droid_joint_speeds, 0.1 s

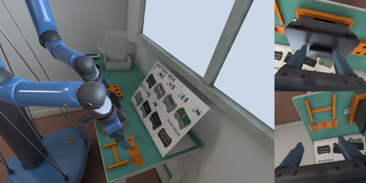R joints 15 0 102 13 -82 -33, 510 -280 165, 38 13 -92, -32 95 0, 94. L joints -48 8 88 -22 -85 66, 440 -56 138, 39 13 -91, -31 95 0, 72. Torso joints 789. Base. Camera 505 -624 621, 10 80 -60, 99 -6 8

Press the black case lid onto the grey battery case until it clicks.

[0.00, 0.00, 0.00, 0.00, 0.00, 0.00, 0.00, -0.03, -0.16, 0.65, 0.00, -0.46, -0.16, 0.24, 0.000, 0.000, 0.000, 0.00]
